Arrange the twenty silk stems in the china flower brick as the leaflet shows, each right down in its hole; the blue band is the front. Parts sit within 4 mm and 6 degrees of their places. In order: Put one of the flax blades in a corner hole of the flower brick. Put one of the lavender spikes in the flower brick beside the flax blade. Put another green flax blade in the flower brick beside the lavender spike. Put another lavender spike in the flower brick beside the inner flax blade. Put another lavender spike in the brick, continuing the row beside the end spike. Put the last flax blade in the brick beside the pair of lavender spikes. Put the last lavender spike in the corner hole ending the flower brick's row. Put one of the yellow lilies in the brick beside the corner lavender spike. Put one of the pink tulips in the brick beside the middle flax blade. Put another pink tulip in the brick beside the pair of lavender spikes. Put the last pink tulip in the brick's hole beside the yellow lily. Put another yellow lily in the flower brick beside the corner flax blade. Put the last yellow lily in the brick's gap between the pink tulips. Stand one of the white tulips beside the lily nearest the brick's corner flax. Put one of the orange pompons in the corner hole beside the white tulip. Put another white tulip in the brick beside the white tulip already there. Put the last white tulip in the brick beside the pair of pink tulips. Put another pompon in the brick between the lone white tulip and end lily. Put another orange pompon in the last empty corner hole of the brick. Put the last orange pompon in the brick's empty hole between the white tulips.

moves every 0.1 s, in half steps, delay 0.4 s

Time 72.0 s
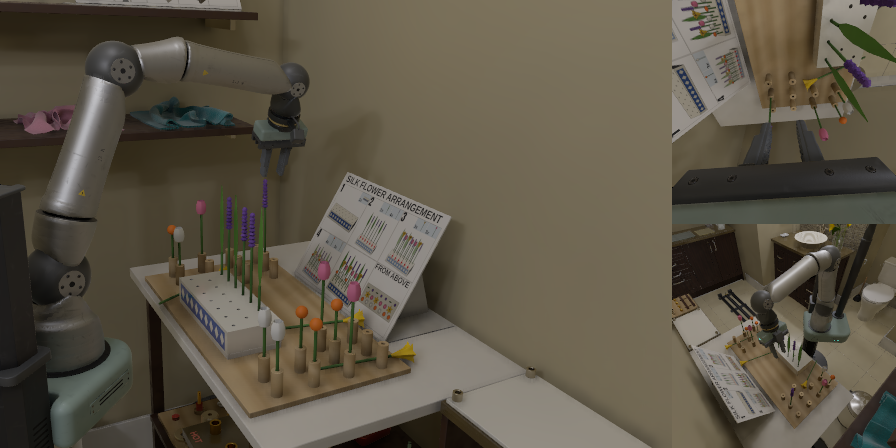C518 R464585625481593532414500449030e401523553

R485564559
R484576541
R484572528
R491554518
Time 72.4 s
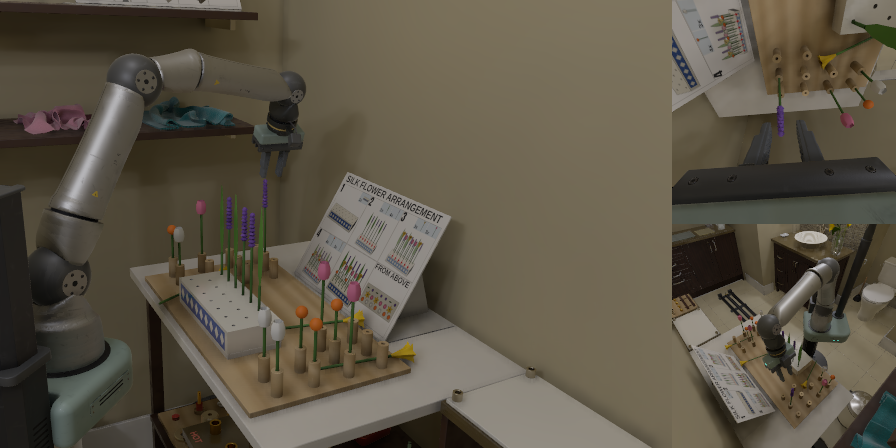C518 R462592647481593532414500449030e406529566

R494532509
R497512503
hold
hold
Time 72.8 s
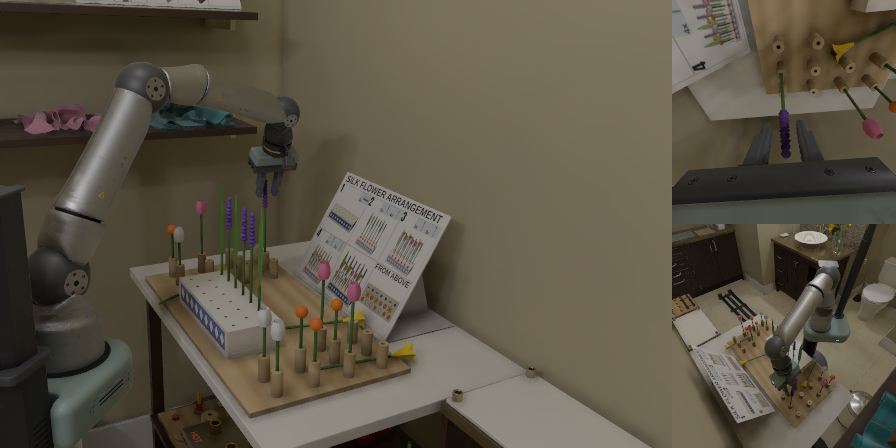C518 R458608655481593532414500449030e407533573

R500500500500500500480
hold
hold
hold
R500498500
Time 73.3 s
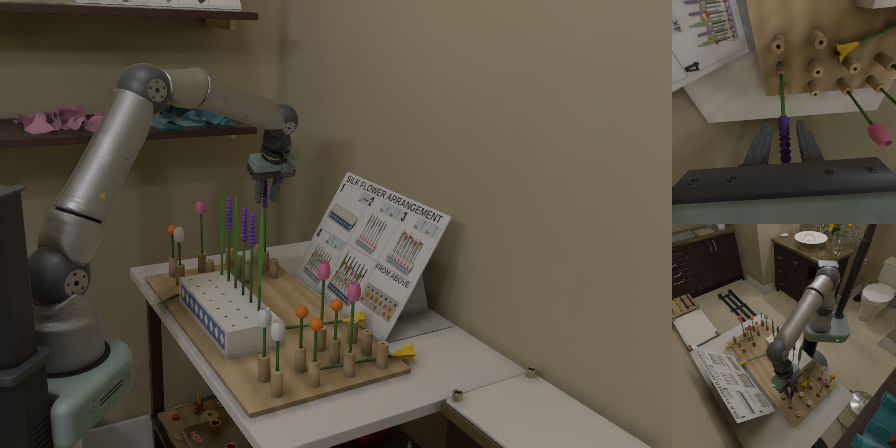C518 R458610656481593532414500449030e408534574

R502488501
R502476501
R500462500
R499450502
R500440500
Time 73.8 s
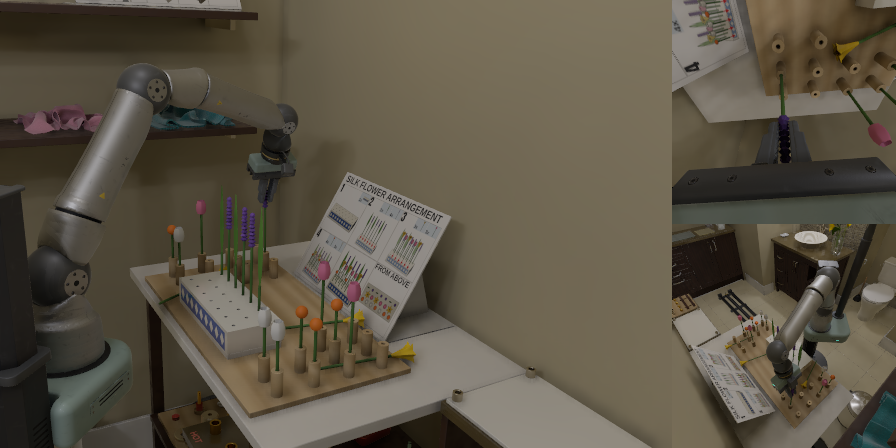C518 R458610656481593532414500449012e408534574

R501436498
R503442482
R505456461
R510468433
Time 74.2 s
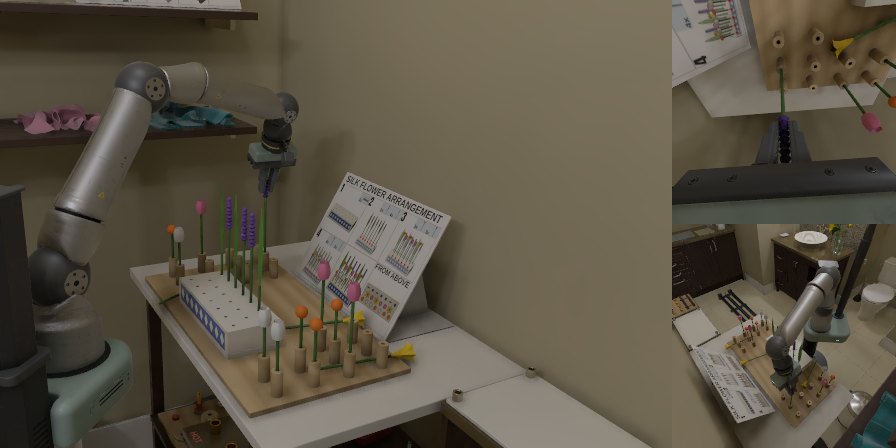C518 R458602656481593532414500449012e407533573

R515478409
R519484398
R522490395
R522492397
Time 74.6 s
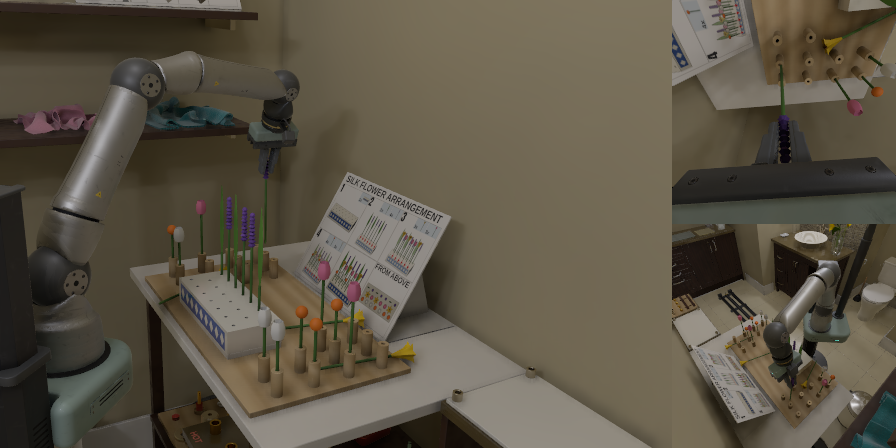C518 R458590652481593532414500449012e406531569

R522492395
R524494396
R524494397
R522494397
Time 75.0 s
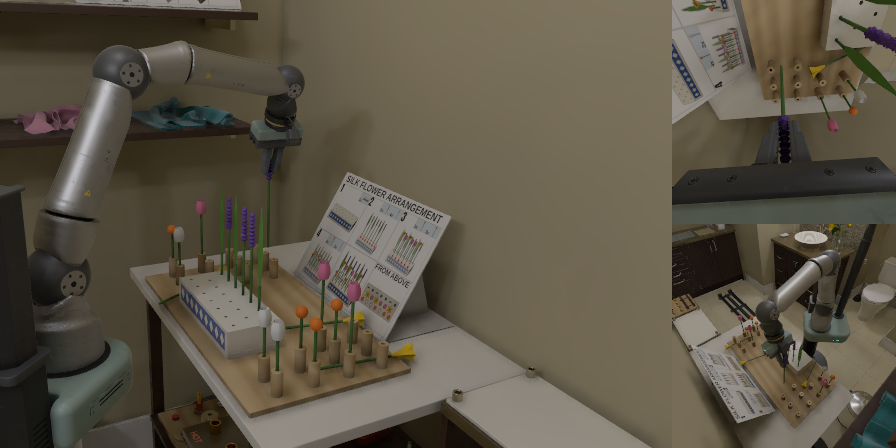C518 R463586631481593533414500449012e402525557

R521494394
R519494393
R515494396
R510494394
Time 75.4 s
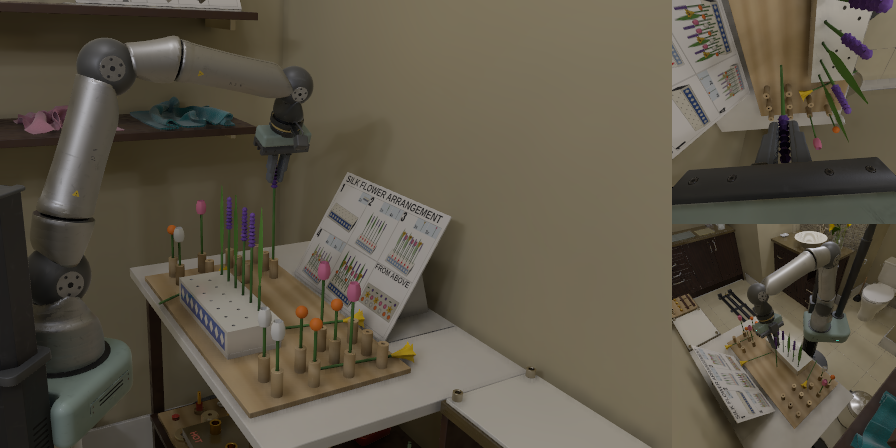C518 R468585608481593533414500449012e399522547

R503496394
R495500395
R487506402
R486512426
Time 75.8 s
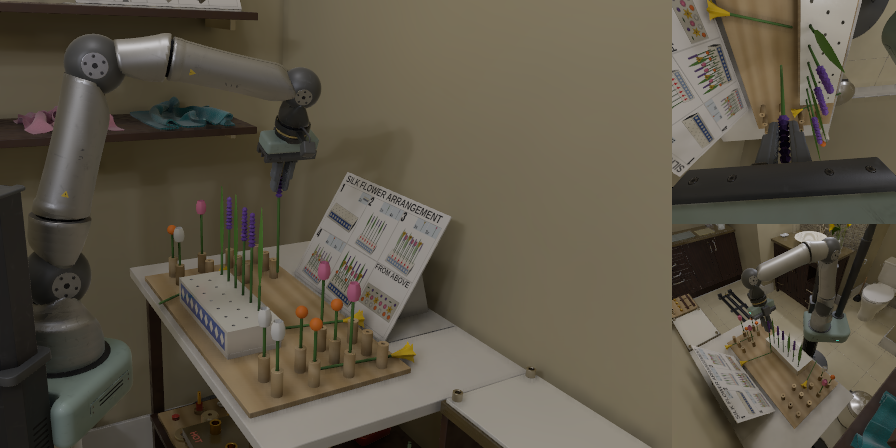C518 R472583585481593533414500449012e397520540

R487522452
R492528477
R497528492
R500524500
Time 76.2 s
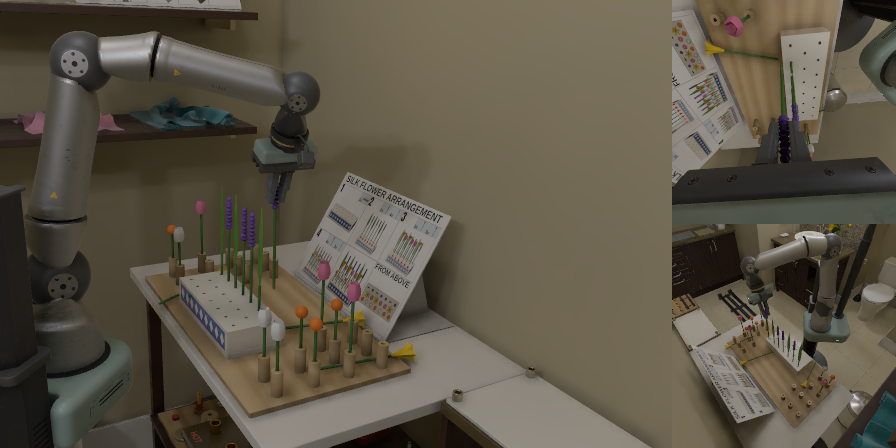C518 R471584562481593533414500449012e393519534

R501516503
hold
R500500500
hold
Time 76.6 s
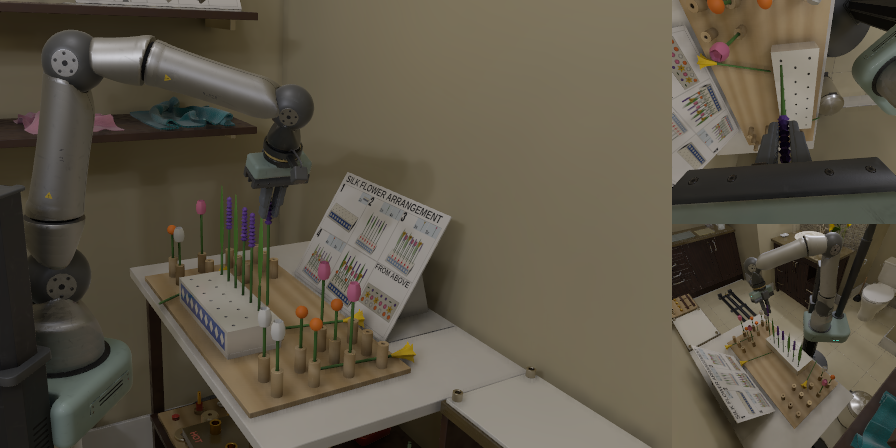C518 R469589555481593533414500449012e392518533

R500500500
R500502500
R500512500
R500522500
R499526502
R499528502
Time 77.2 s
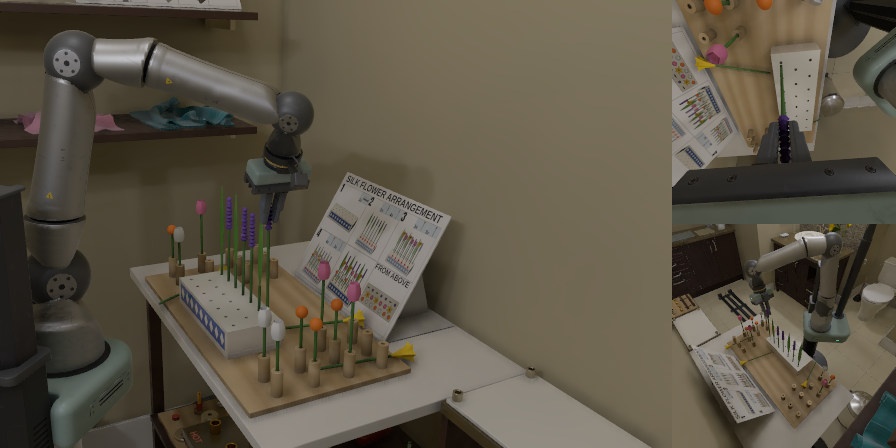C518 R470591555481593532414500449012e392519533

R500536500
R500544500498502499500
R501542503
R502536505
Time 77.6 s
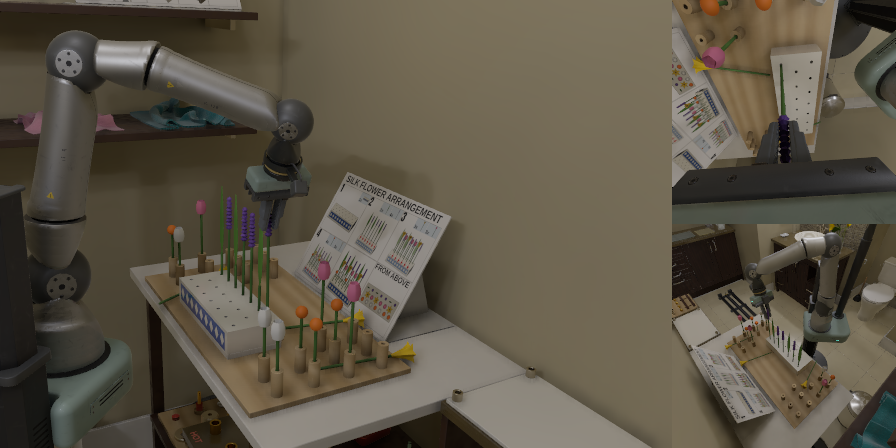C518 R469595556481593532414500449012e393519533

R504526506
R503516503499500502500
hold
hold
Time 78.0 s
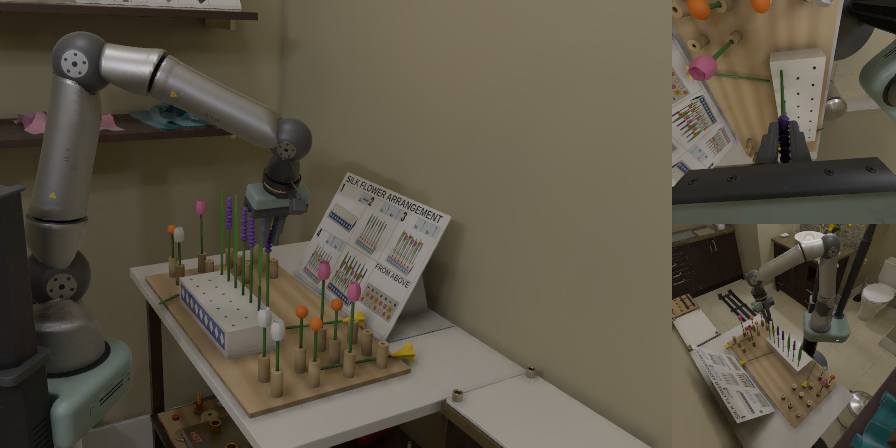C518 R469604556481593532413500450012e395519535

hold
R500502500500500500503
hold
hold
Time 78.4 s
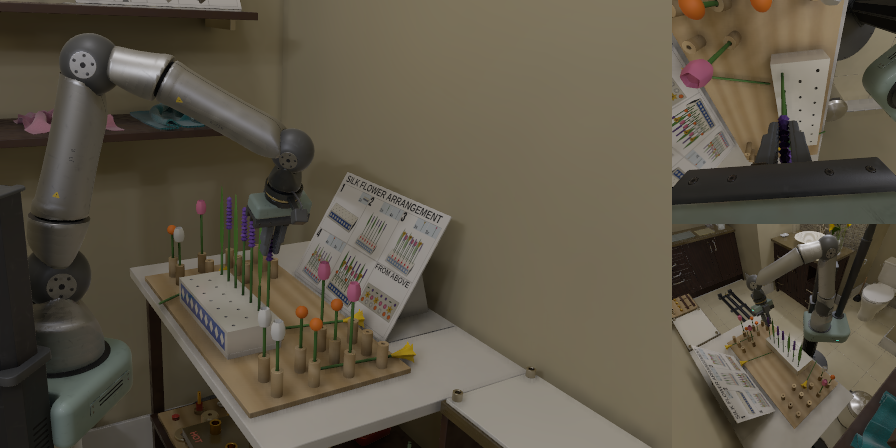C518 R470607557481593532414499450013e397520536

hold
R500500500500500500513
hold
hold
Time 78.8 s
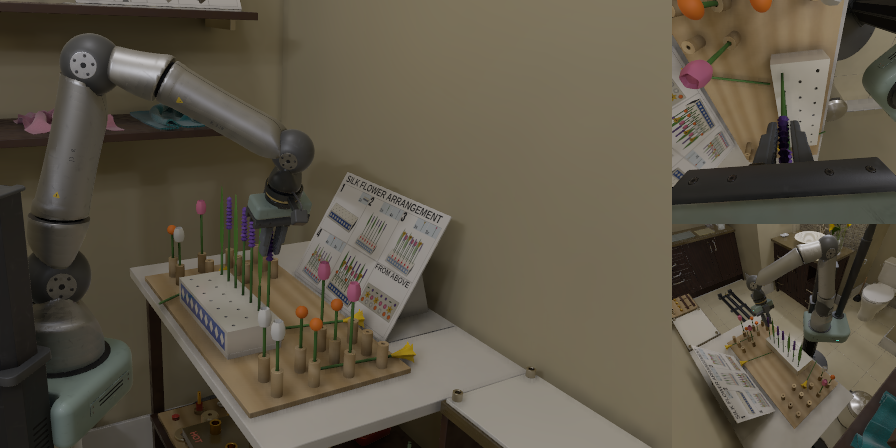C518 R470608557481593532414499450016e397520536

hold
R501490498
R506474491
R511450483
R517422472
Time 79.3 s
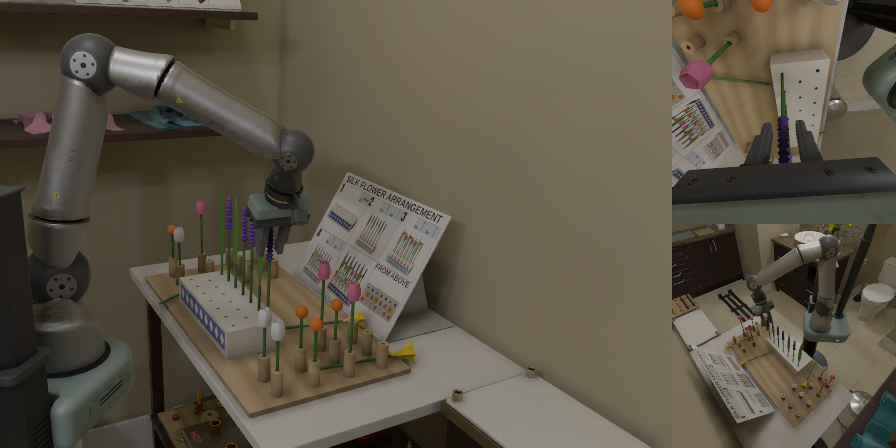C518 R470608557481593532414499450029e397520536

R521422474495508496500
R523448485488524493500
R529482503478538491500
R537506515471550491500
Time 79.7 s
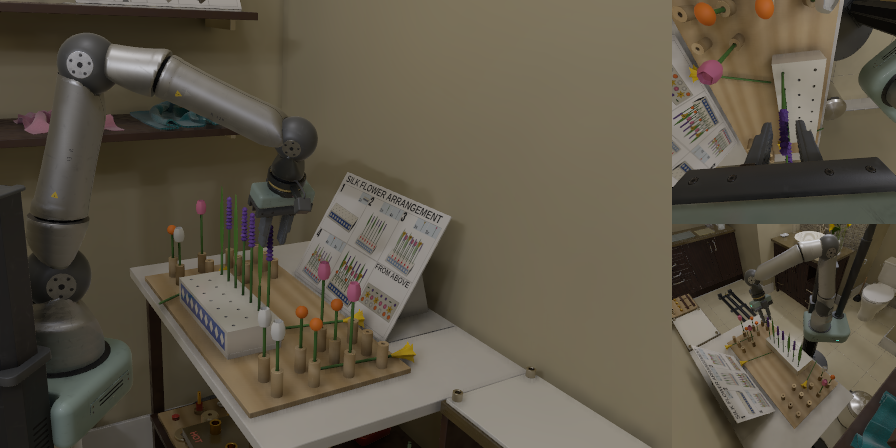C518 R472600554481593532413499450029e396519535

R540526524466556493500
R538540528465558497500
R533550530466558499497
R529556531465558501500
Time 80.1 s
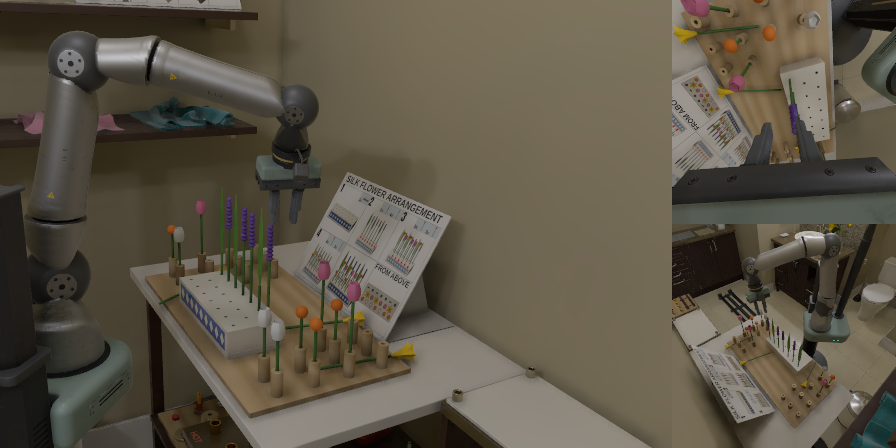C518 R478590552492597523405499470029e393519534

R526560532465558506500e556528576
R522562532468558511500
R516564535469556513500
R513566531470556516500
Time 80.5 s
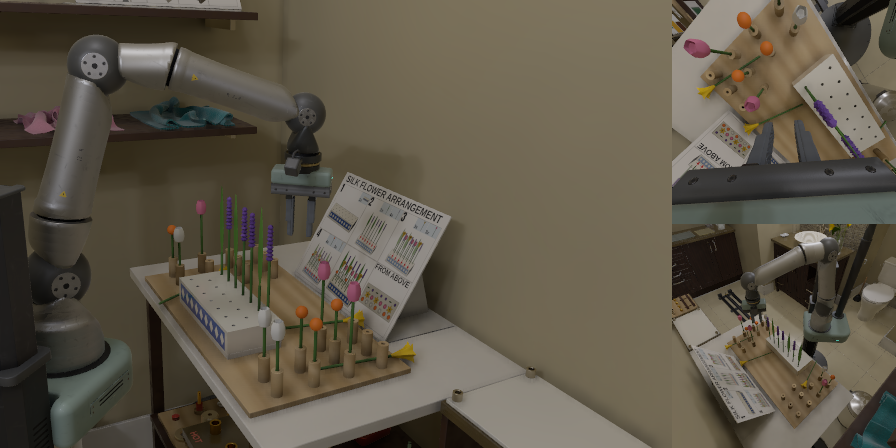C518 R485600558498600498401499513026e398520540

R509566532473556519500
R507566531476558523500
R505568530479558526500
R503570529482556529500
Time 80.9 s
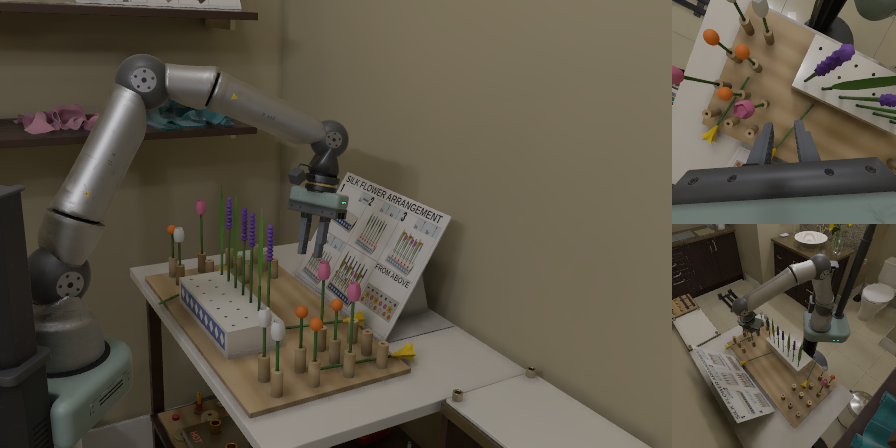C518 R490613565485596477416500554026e412529558

R501572524484552528500
R499574519488548525500
R499568513493536517500
R500556506499516508500
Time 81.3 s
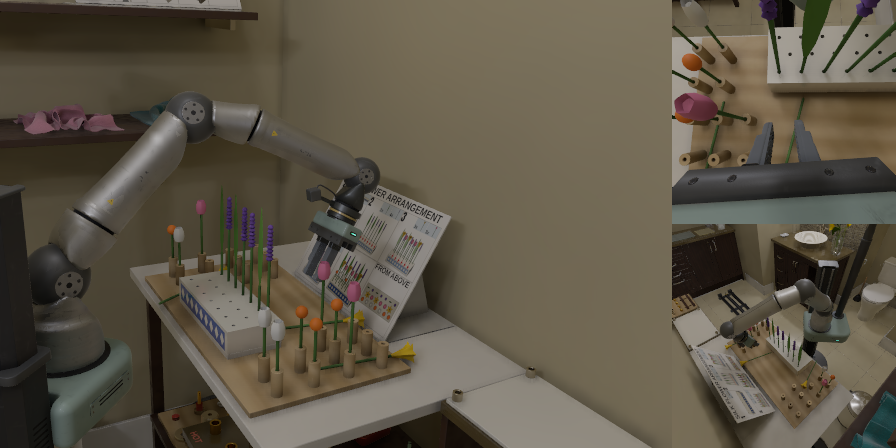C518 R491628572456586473447500585026e430546573

R497536501
R500516500
hold
hold
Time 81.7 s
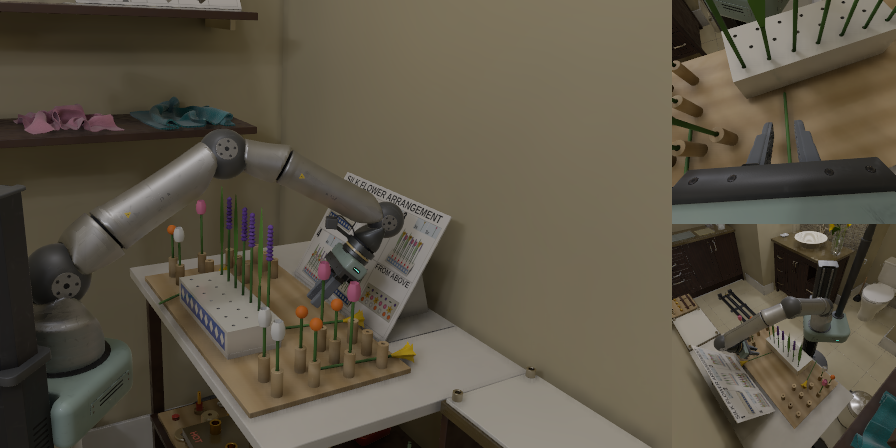C518 R491643576436575483475501597026e445564576

hold
R497520501
R497538503501498498500
R499540502
R500530500
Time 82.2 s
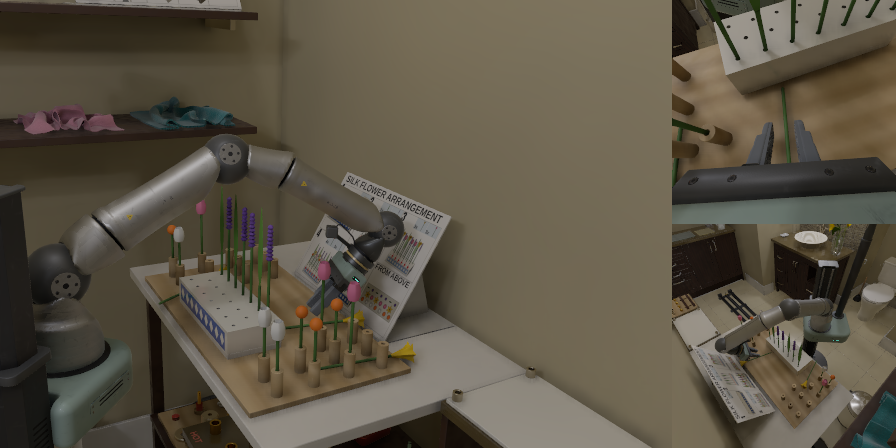C518 R491647576436575483475500597026e447567576

R502518501
R500510500500500500474
hold
hold
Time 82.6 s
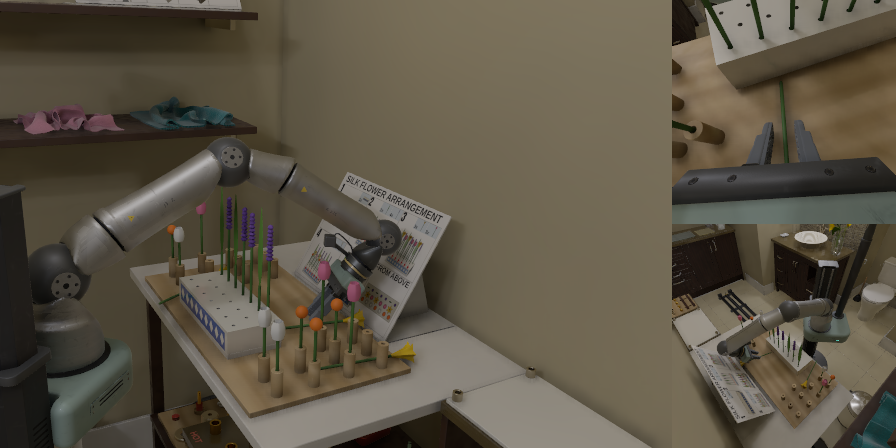C518 R491653576436575483474500597026e447569577

hold
hold
Re506494485
Re513486467
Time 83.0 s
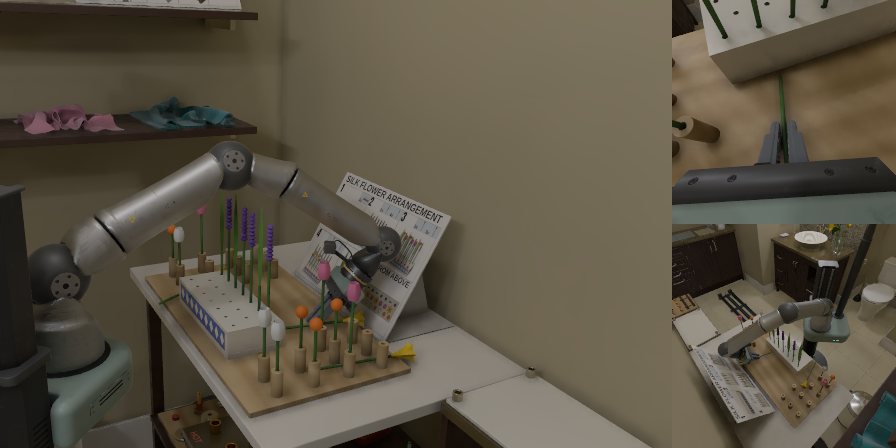C518 R491656576436575483474500597005e448570577

Re517484457
Re517484453
Re517488453
Re518492454
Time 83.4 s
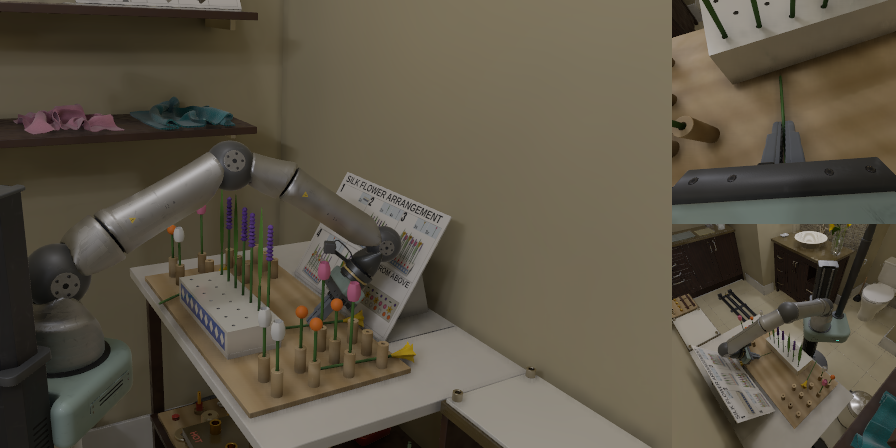C518 R491656576436575483474500597003e449570576

Re518494454
Re518498454
Re517500453
Re517504453
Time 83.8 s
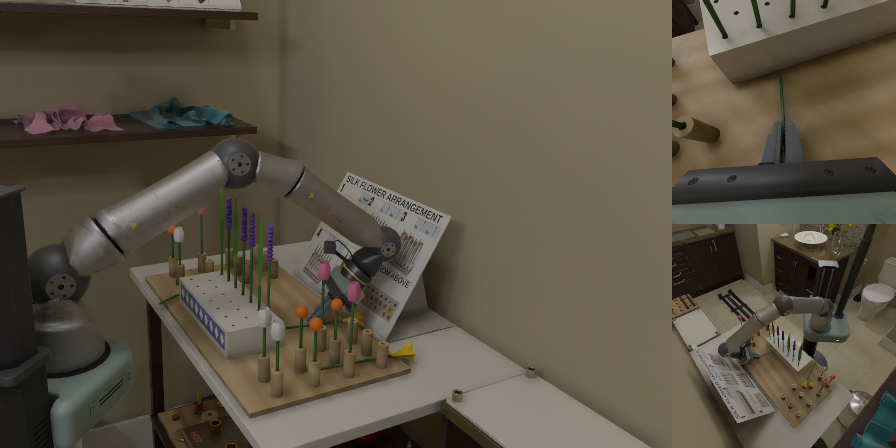C518 R491656576436575483474500597003e452566566

R500496500e514504460
R500486500e505498476
R500472500
R500454500
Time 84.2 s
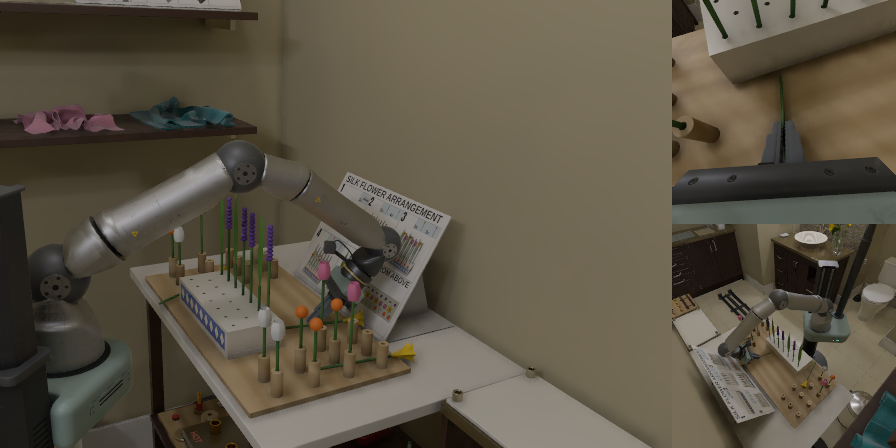C518 R491655576436575483474500597003e456566556

R503438499501500496500
R507420492505500483500
R514410482508500469500
R512406470510498463500
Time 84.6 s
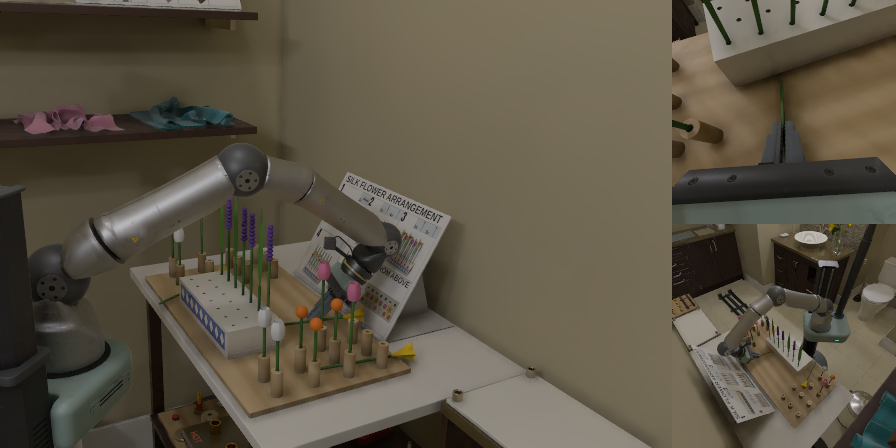C518 R491652576436575483474500597003e457565550

R508408462511498461500
R501410455510496459500
R492412450511494457500
R482418448513492456500
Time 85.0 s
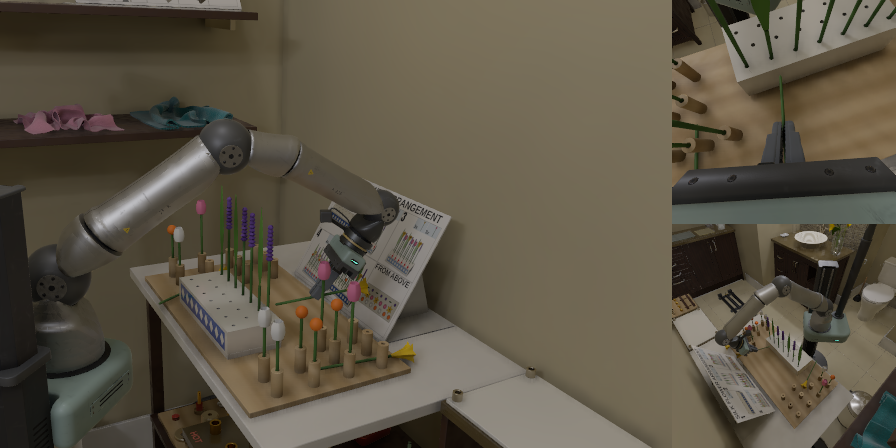C518 R493636574447583486474500597003e449552547

R474422447514492454500
R462426450515490452500
R451430455517490453500
R443434460518490454500
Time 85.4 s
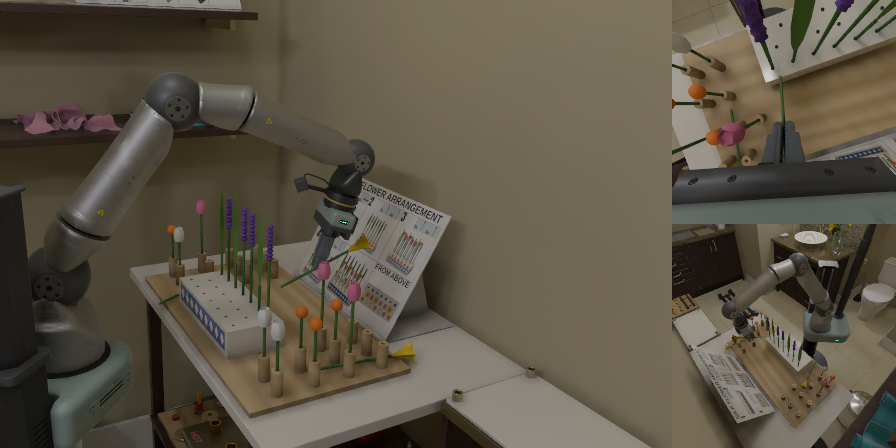C518 R493616565475597493471500596003e427532538

R438436471519488452500
R431438483522488451500e322508503
R426438496524488451500e328526509
R428438512523486453500e342540513
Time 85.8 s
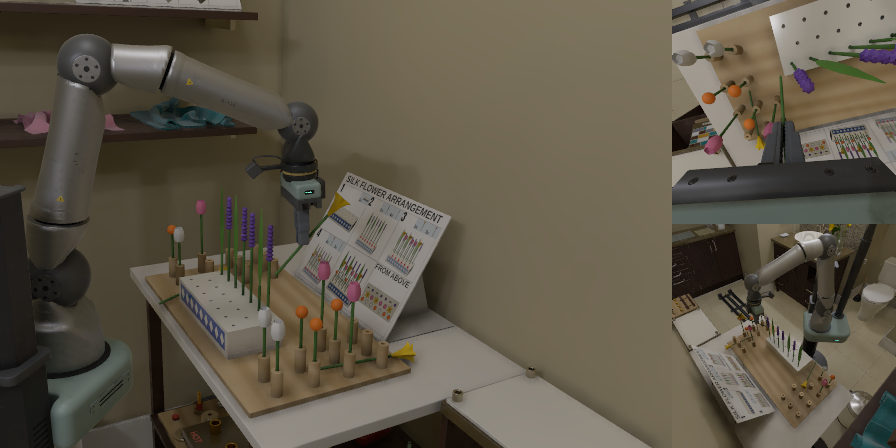C518 R485600554511599504464500593003e393519532

R437442524520488461500e370546508
R457456528515490474500e414536505
R476472523508494486500e455522506
R491488512e483508506
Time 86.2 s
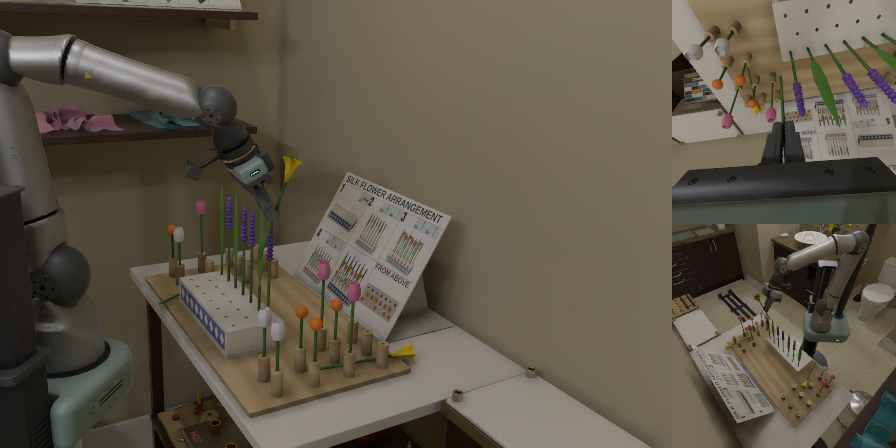C518 R470586550545586523456499590003e354520532

R497496503
hold
hold
R499502502
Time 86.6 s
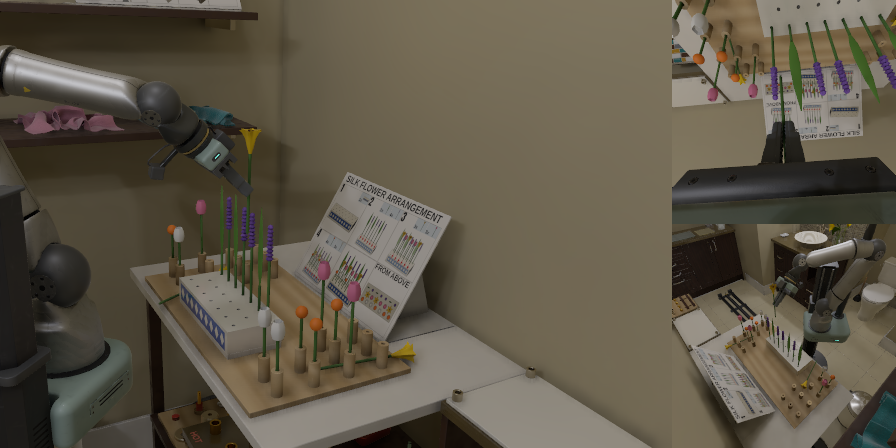C518 R460576555561571535450500587003e334528533

R502508501e500508500
R500520500e500520500
R500530500e500532500
R500540500e498538499
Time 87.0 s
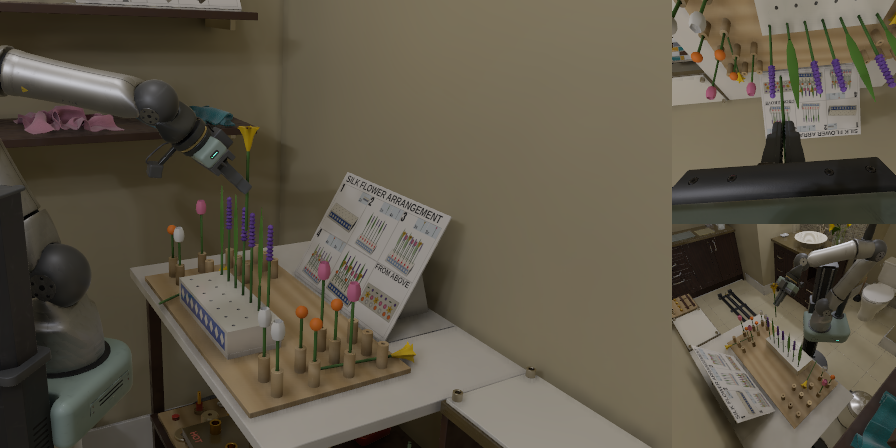C518 R459576555561571535450500586003e333528534

R500550500e501540498
R500550500e501540498
R500544500e501540498
R500540500e500540500
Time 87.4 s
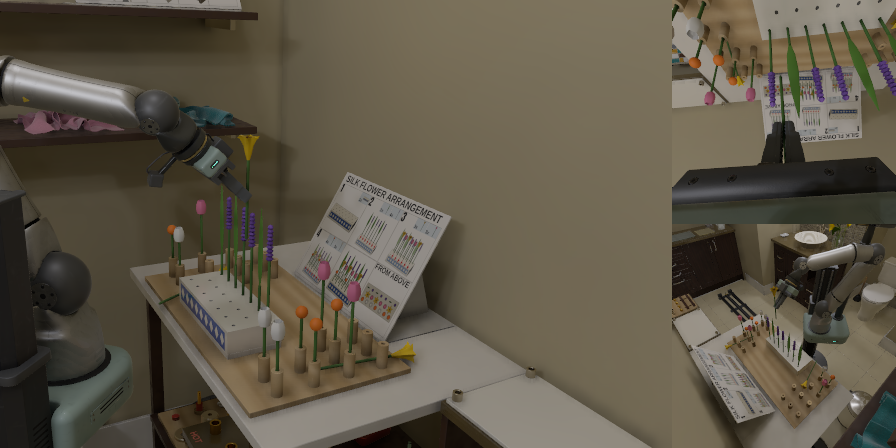C518 R459581555561571535450500586003e333532534

R500540500e500540500
R500540500e500540500
R500540500e498540499
R500538500e498542499
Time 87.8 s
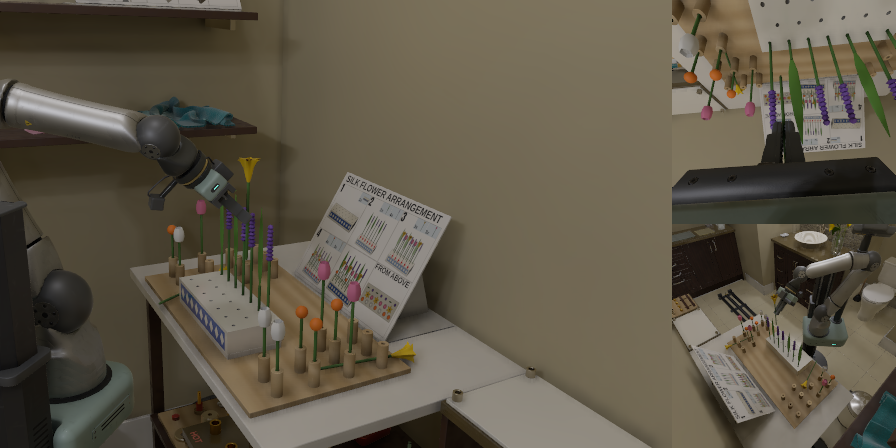C518 R460592555561571535450500586003e334541533

R500540500e500542500
R500540500e499542502
R500542500e499542502
R500542500e498542499
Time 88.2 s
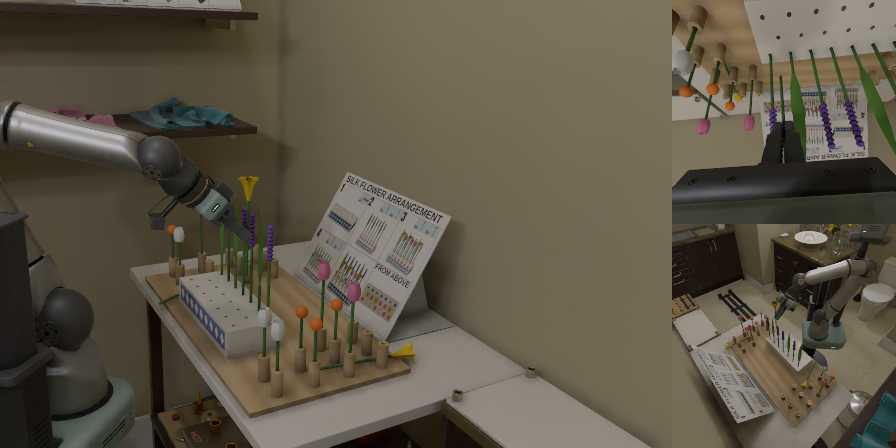C518 R460601555561571535450500586003e334550533

R500540500e498542499
R500538500e499542502
R500532500e499542502
R500522500e497534501
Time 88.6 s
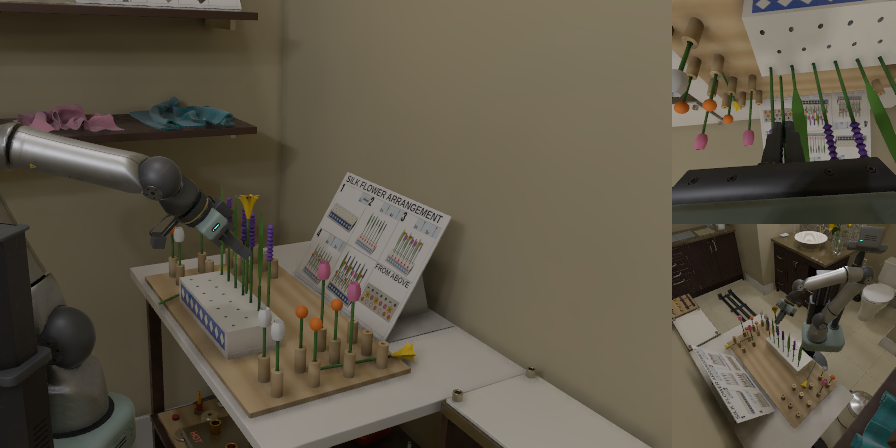C518 R460610555561571535450500586003e334559533

R500510500e499518502
Re499504502
hold
R500502500
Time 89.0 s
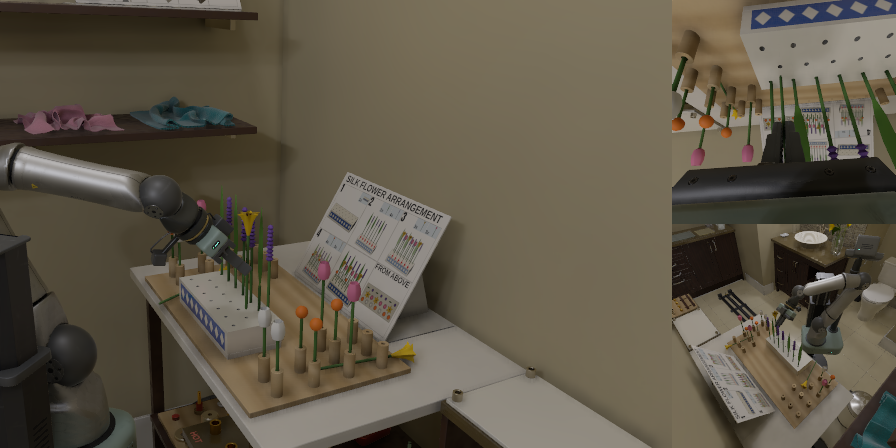C518 R459618555561571536450500586003e334569533

hold
R500502500
R500508500
R500516500
R500522500
R498526499
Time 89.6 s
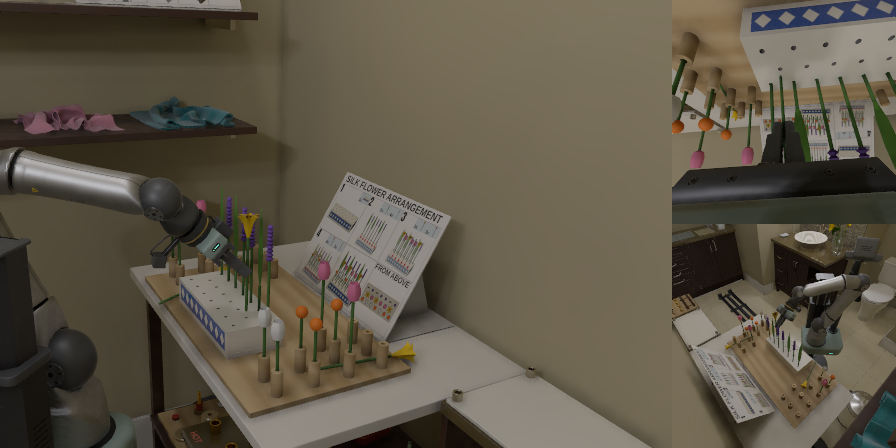C518 R460618555561571535450500586003e333571534

R500518500
R500508500
hold
hold
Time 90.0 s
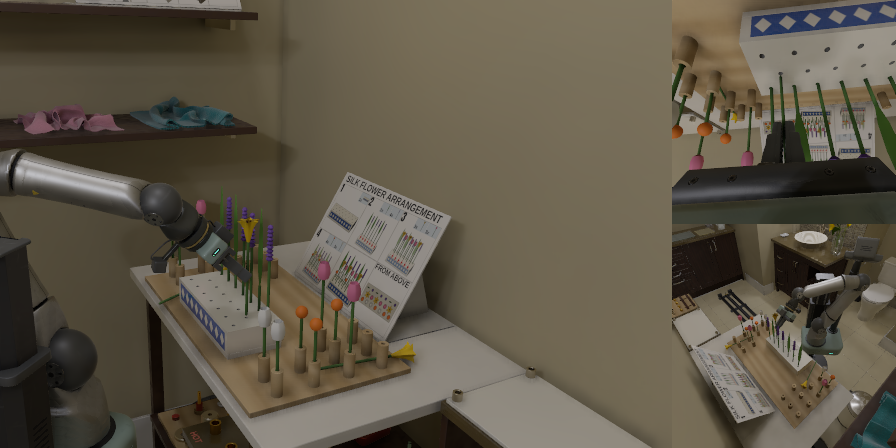C518 R460621555561571535450500586003e334571533

R500520500500494500500e506496502
R500538500501488498500e514492503
R500542500501488498500e518490503
R500536500500492500500e516492498
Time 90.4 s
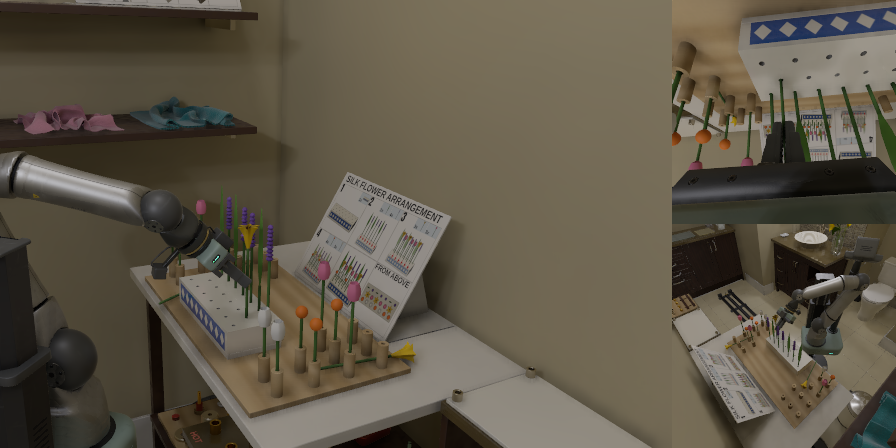C518 R459624555561571536450500586003e334571532

R500528500499496502500e513494499
R500516500500498500500e507498505
Re502500505
R500502500
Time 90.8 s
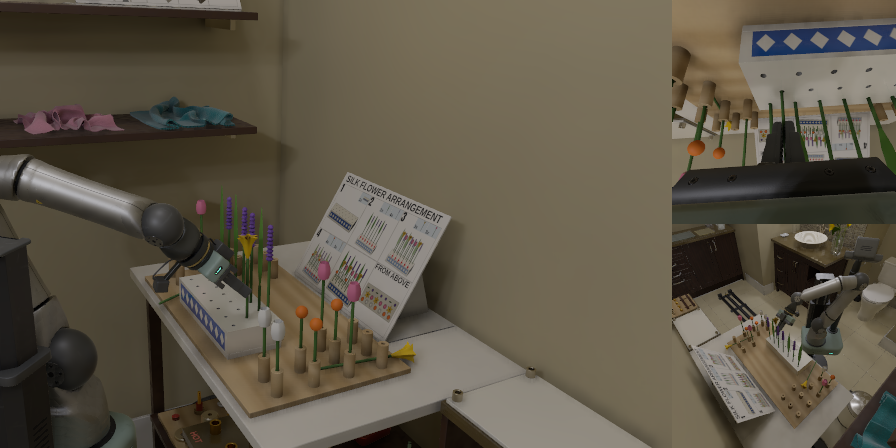C518 R459630555559570540444500583003e336569533

hold
hold
R500502500499500502515
hold
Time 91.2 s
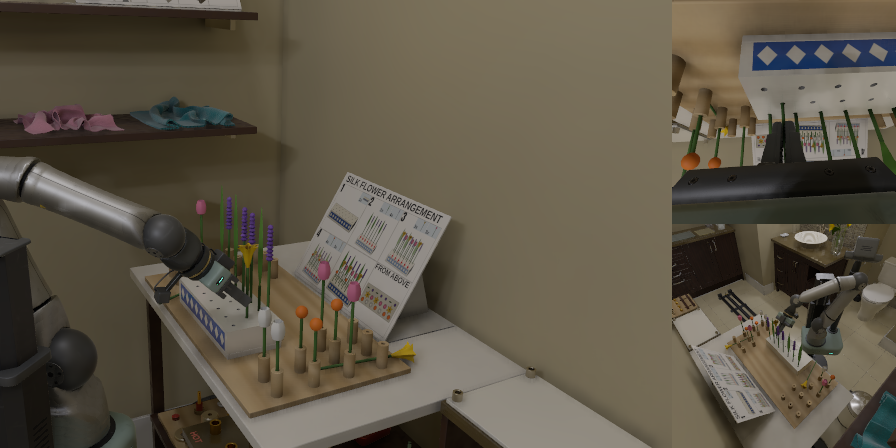C518 R460634555558570541442500582003e338568533

hold
hold
R494496498
R487488490
R475480481
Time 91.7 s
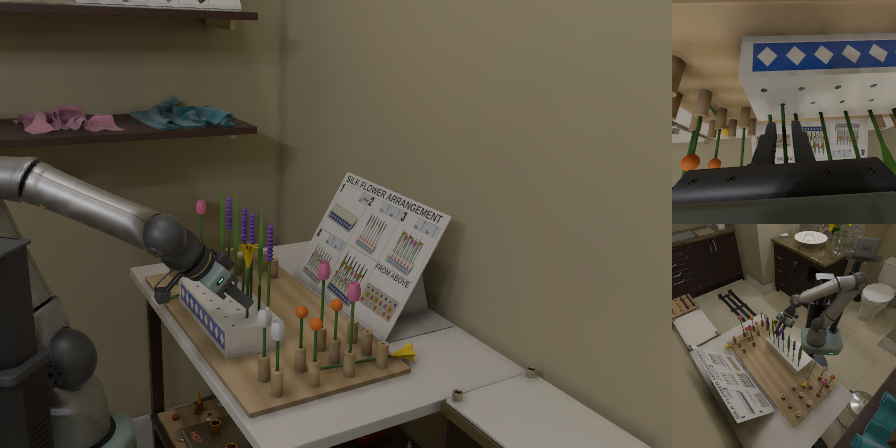C518 R459634555558571541442500582018e338568533

R465472475
R461470484
R463476507499498502500
R465482540496500505500e464524526
R462482569495500507500e464528535
